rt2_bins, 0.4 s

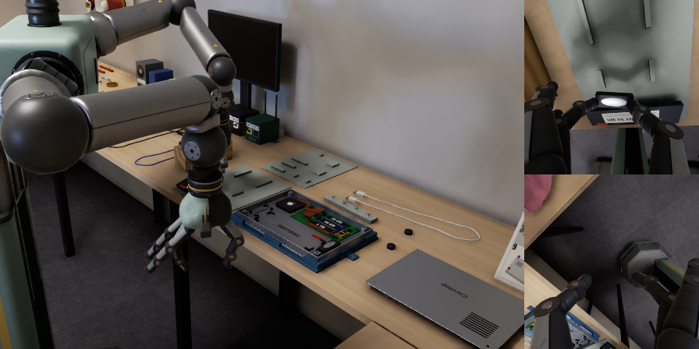R 354 -380 960, 0 -1 -100, -100 0 0, 59, tips 0 -39 145, 23 102 129, 0 38 146, -23 103 129. L 434 268 860, -4 18 -98, 25 -95 -18, 40, tips 0 31 145, 23 -82 143, 0 -27 146, -23 -82 143. Base. Camera 294 -1225 1532, 17 89 -42, 98 -17 2

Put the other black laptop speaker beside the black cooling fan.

0 128 128 128 128 128 128 132 128 128 128 128 128 128 128 128 128 128 128 128 148 95 130 120 124 213 205 128 128 128 128 128 128 128 128 128 128 128 128 128 128 128
